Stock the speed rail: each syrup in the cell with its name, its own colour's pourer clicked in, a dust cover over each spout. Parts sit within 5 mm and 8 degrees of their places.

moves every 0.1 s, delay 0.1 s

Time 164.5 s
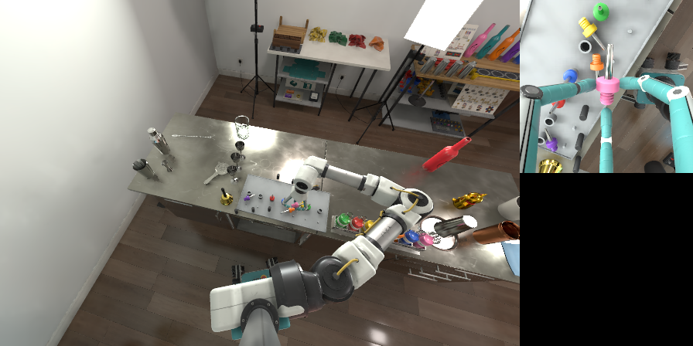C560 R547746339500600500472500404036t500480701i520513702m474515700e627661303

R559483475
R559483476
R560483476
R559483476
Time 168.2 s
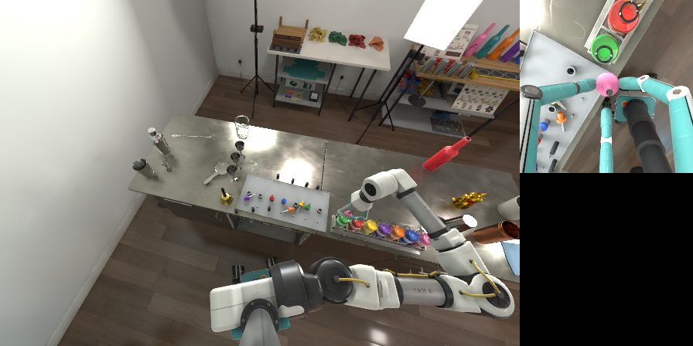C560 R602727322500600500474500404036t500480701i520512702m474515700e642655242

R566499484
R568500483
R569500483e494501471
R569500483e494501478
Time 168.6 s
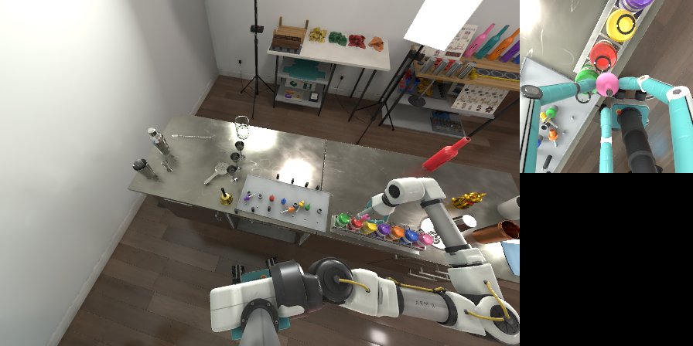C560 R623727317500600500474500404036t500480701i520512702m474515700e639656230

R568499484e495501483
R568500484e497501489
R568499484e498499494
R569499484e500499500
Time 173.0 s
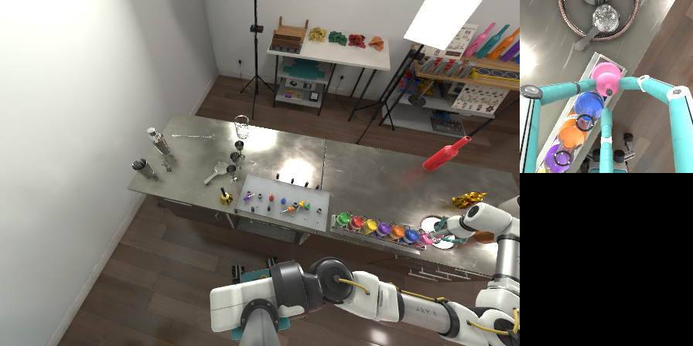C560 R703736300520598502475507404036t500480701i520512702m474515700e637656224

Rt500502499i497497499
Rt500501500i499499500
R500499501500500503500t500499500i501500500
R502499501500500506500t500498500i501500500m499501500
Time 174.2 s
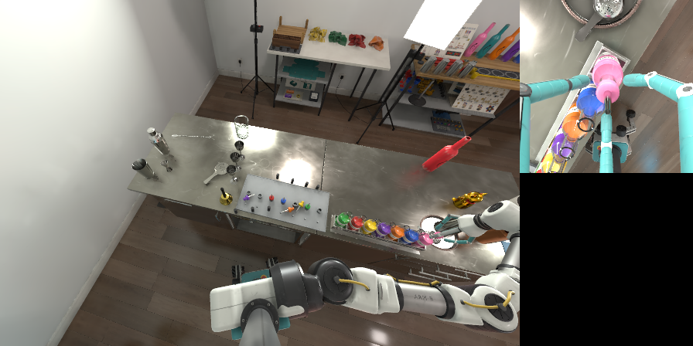C560 R705737300500600500474501404054t500469700i527516700m467519700e640657236

Rm504498500
Ri499500500m504498500
Rt500506499i495497499m504498500
Ri495497500m504497500
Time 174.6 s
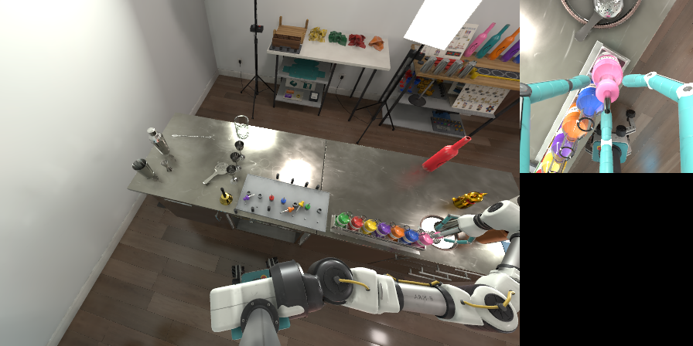C560 R705737300501600500474501404049t500470700i526515700m472516700e640657236

Rt500506500i495497500m504497500
Rt500504500i496498500m504498500
Rt500504500i495497500m504498500
Rt500505500m504498500
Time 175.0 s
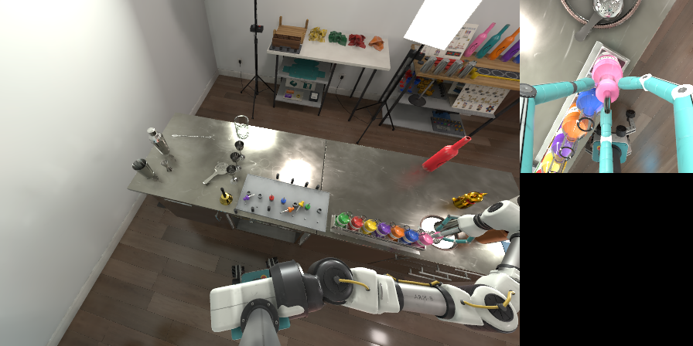C560 R705737300501600500474501404036t500477699i520512700m477513699e640657236

Rt500505500i496497500m504498500
Rt500505500i500500499m504498500
Rt500499500m504498500
Rt500499500m504498500
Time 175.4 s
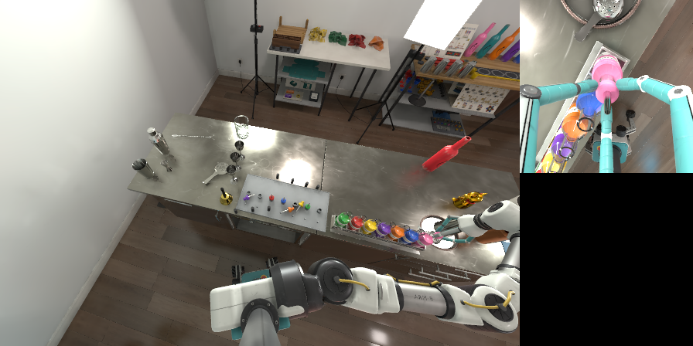C560 R705737300501600500474501404028t500482700i518511700m482511699e640657236

Rm504497500
Rt500505499i495497499m505497499
Rt500513496i486492496m513492495
Rt500516494i481489493m518490492
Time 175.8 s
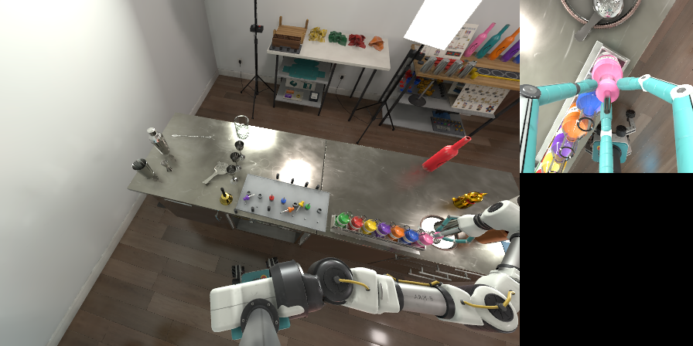C560 R705737300501600500474501404027t500481700i519511699m484509700e640657236

R498502500t500514495
R498508499
R499512499500500501500
R499513498t500515495i480488492m519489492
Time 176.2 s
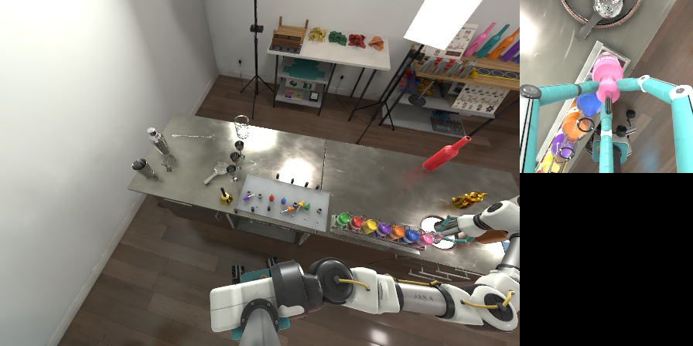C560 R705737300501600501474501404023t500483698i518510699m485508699e640657236

R499511498t500517495i477487492m521488492
R499506499t500520494i475486491m523487491
R500500499t500520493
R500492499
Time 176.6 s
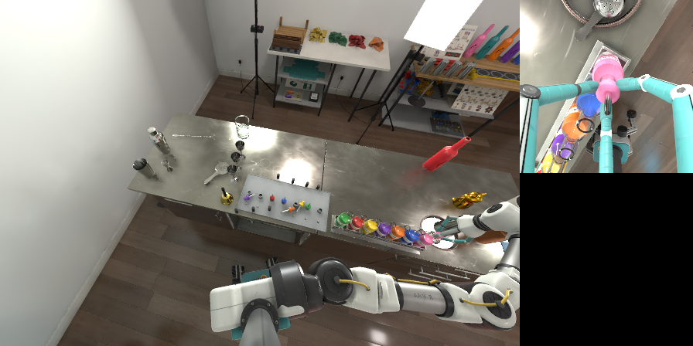C560 R707738300500600501474501404023t500483698i518510698m486508698e642658238

R499489499m524487490
R498489499
hold
hold
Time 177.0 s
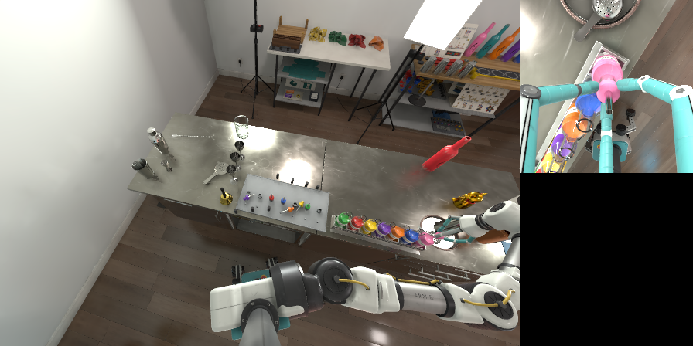C560 R706736300500600500474500404023t500484698i518511699m485508698e639656237

hold
R497494499
R497495499
hold
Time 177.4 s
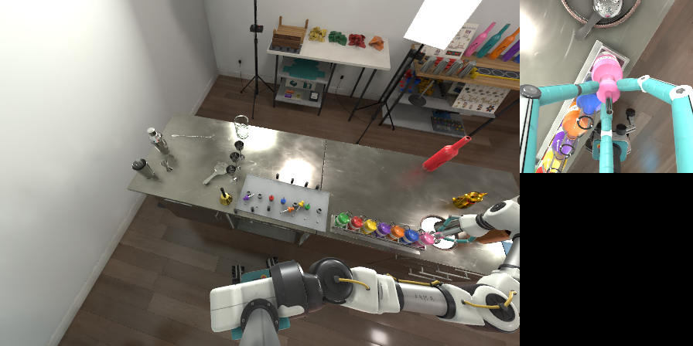C560 R705735300500600500474500404023t500484698i518511699m485509698e639656236

hold
Rt500519494i475484489m525486489
hold
hold
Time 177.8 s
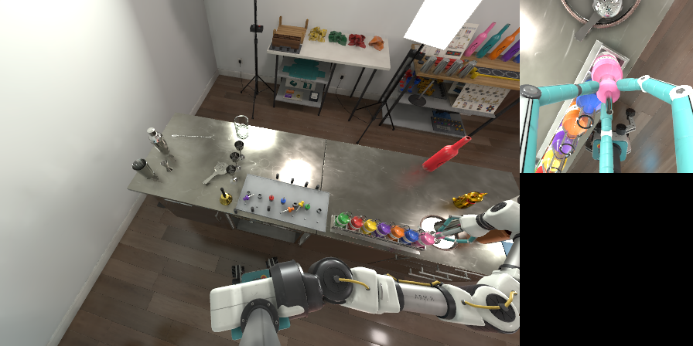C560 R705735299500600500474500404023t500484698i518511699m486509698e639656236

R498500500e501507512
R498504500
R497505500
R497502500
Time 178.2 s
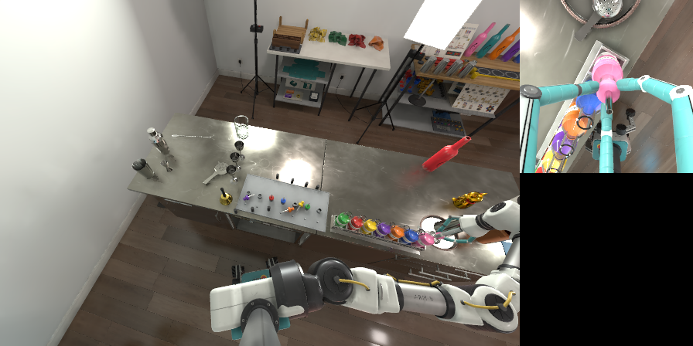C560 R705736300500600500474500404023t500484698i518510699m486509698e639657236

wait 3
Rt500512496i483490494m516490494
Rt500503499i496498499m504498499
R498496500t500499500i501500500m499500500
R498494500t500499500i501501500m499501500
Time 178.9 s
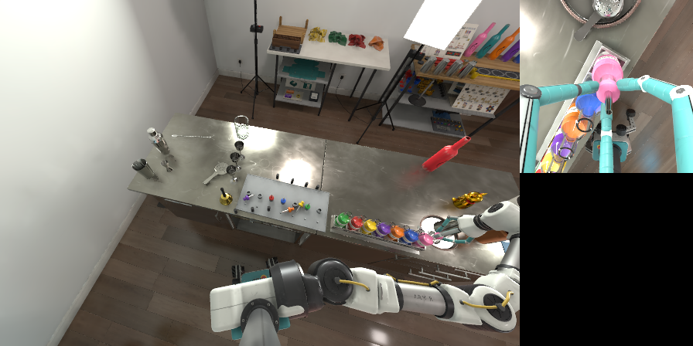C560 R705738300500600500474500404024t500483698i518511699m485509699e639658236

R498488500t500498500i501501500m499501500
R497481499t500498500i502501500m499501500
R496467500t500492500i506503500m494504500
R494455501t500491500i506503500m492504500
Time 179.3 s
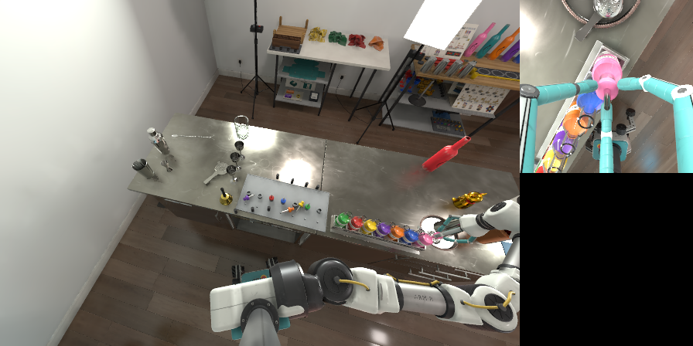C560 R705734300500600500474500404029t500481699i520512699m483510699e639657236

R486450504i504502500e501490505
R476452507499499500500m496502500
R463464512499496500500t500499500
R453477516499493500500t500499501
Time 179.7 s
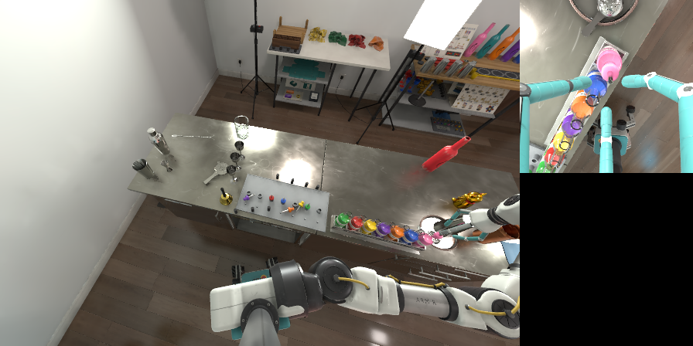C560 R702720301500600501474500403044t500472699i525515699m475514699e639653234

R444492519500490500500
R438503521500489501500e498507491
R435510522500488501500
R434512522500488501500
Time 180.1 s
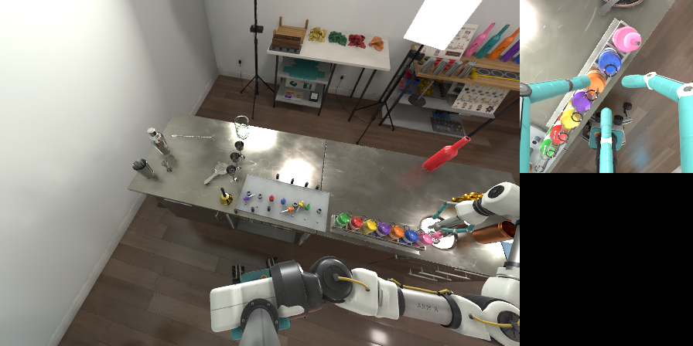C560 R685715307501600500484500401046t500471700i525515699m474515699e638652229

R434513522500488501500
R434513522500489501500e501504504
R434513522500489501500e502505508
R435514522500488501500e503506512
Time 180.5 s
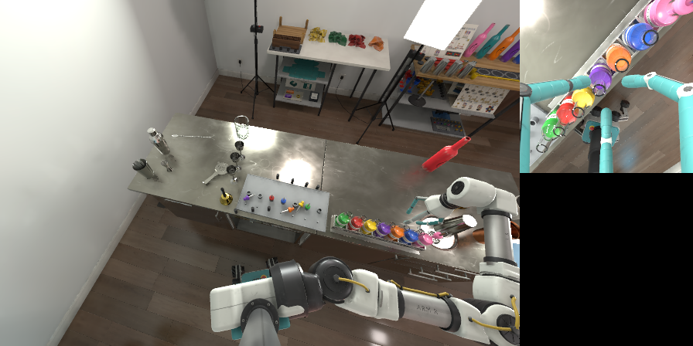C560 R664720314501600500497500400046t500471700i525515699m474515699e638653228

R435514522500488501500e504505517
R435513522500488501500e504502519
R434513522500488501500e505503523
R434514522500488501500
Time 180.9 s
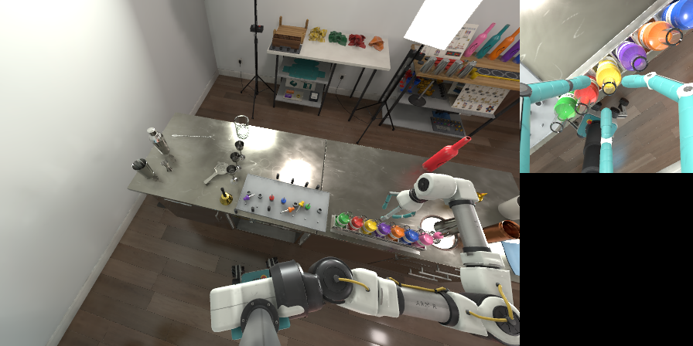C560 R642724322501600500511500401046t500471700i525515699m474515699e639654232

R434513522500489501500
R435514521500489501500
R435513521500488501500
R435513521500488501500
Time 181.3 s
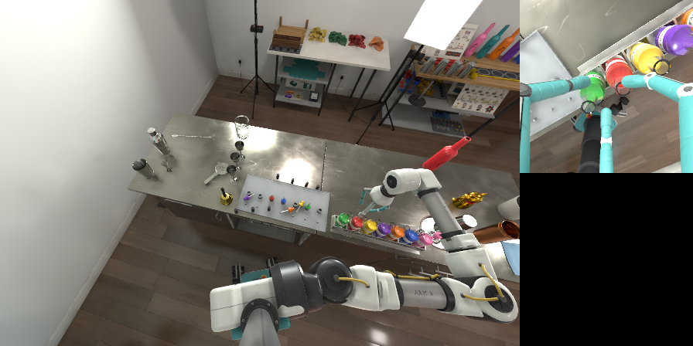C560 R621730329500600500524500403046t500471700i525515699m474515699e641655243

R434513522500488501500
R434514521500488500500
R435514521501488500500
R435514521501489500500
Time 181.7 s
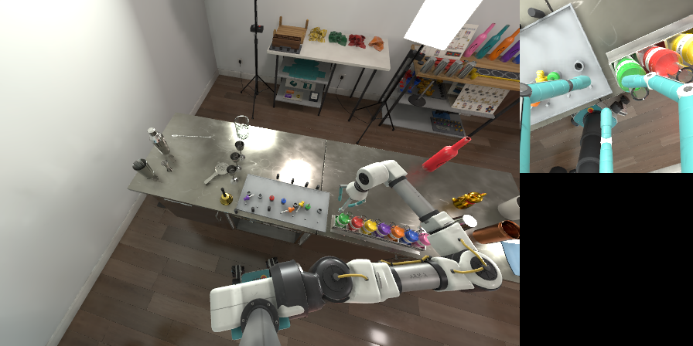C560 R599735337500600499538499407046t500471700i525515699m474515699e641655259

R435513521501489501500
R434513521500489501500
R434513521500488501500e480507561
R435513520500488500500e475505561
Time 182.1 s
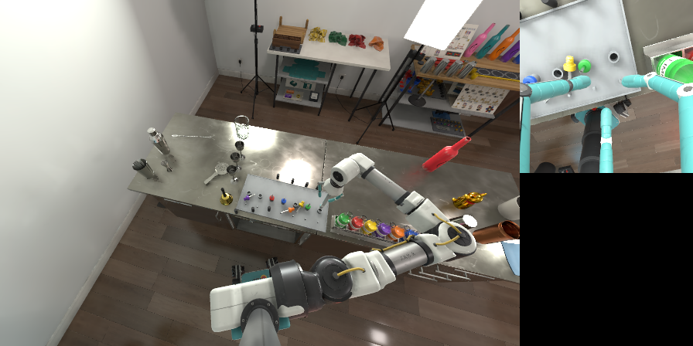C560 R578740344500600500550500413046t500471700i525515699m474515699e637657280

R435512521501488500500
R436513520501488500500
R436515520501489500500
R439518519500489501500
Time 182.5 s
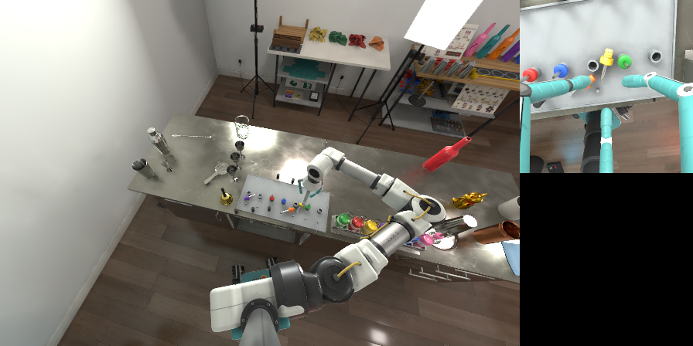C560 R557744351500600500561499421046t500471700i525515699m474515699e628659301

R447525516500491501500
R459532512500493501500
R474536507501496500500
R486533503
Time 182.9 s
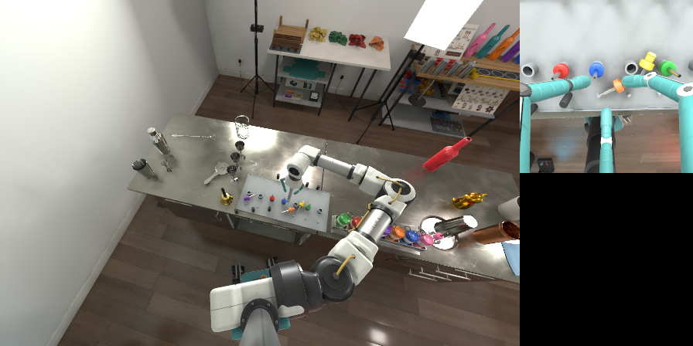C560 R539752357500600499570499428046t500471700i525515699m474515699e616664317

R494522500
R498511499
hold
hold
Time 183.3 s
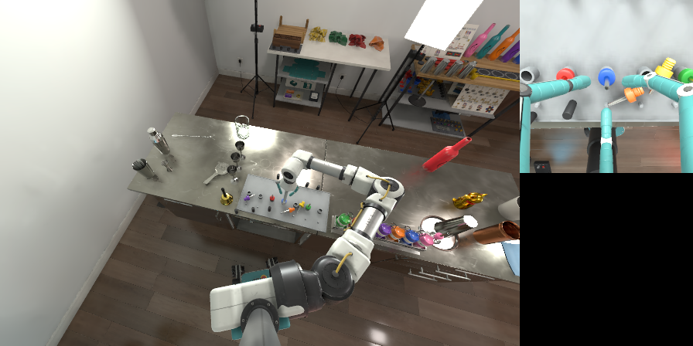C560 R536761358500600499571499429046t500471700i525515699m474515699e612667320

hold
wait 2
R500498498
R500499497
hold
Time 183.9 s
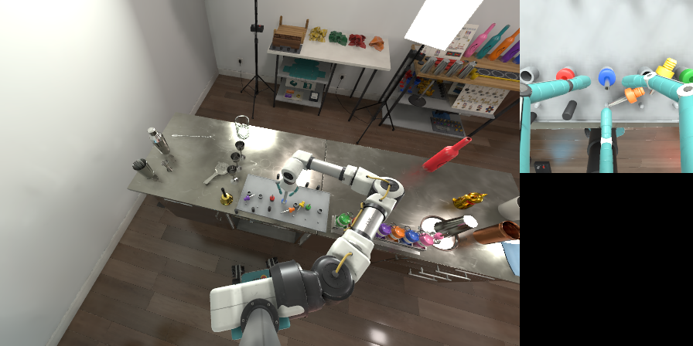C560 R536762358500600500571500429046t500471700i525515699m474515699e612668320

R499499498
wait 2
R499507499
R499516499
R500525498
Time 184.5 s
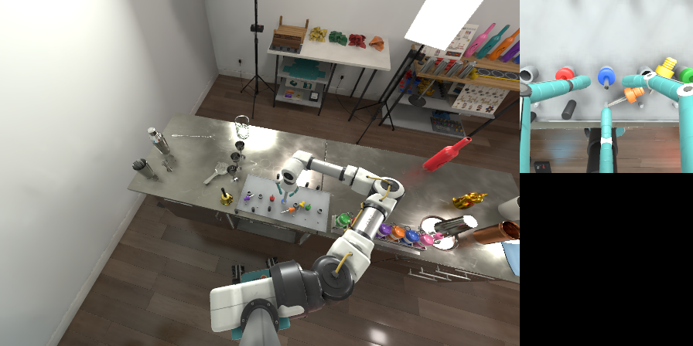C560 R535762358500600500571500429046t500471700i525515699m474515699e612668320

R499528498e499507500
R499528498
R499525499
R499521499
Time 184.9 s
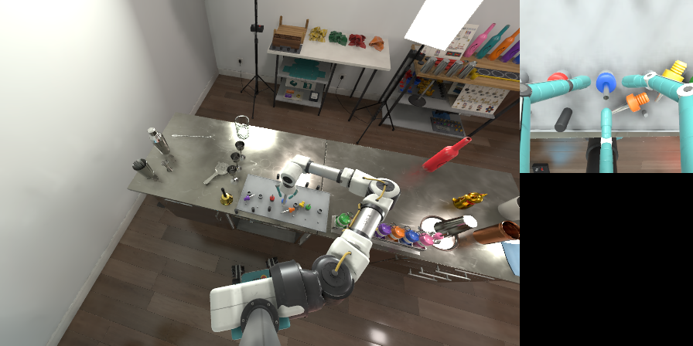C560 R535772358500600500571500429046t500471700i525515699m474515699e611671320

R499517499
R499510499
hold
hold
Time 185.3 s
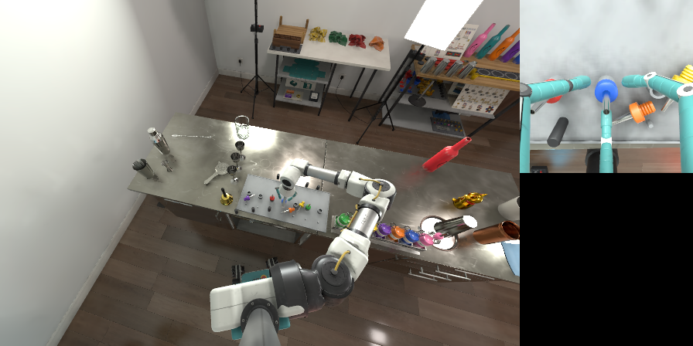C560 R536778358500600500571500429046t500471700i525515699m474515699e609674321

hold
Rt500503500i498499501m502499501
Rt500505500i496498501m504498501
Rt500505500i496498500m504498500
Rt500505500i495497500m505497500
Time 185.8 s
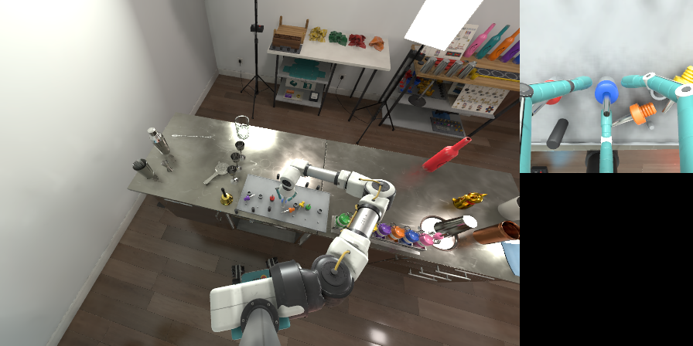C560 R536779358500600500571500429042t500473700i524514700m476514700e609674321

Rt500505500i495497500m505497500
Rt500505500i495497500m505497500
Rt500505500i495497500m505497500
Rt500501500i499499500m505497500
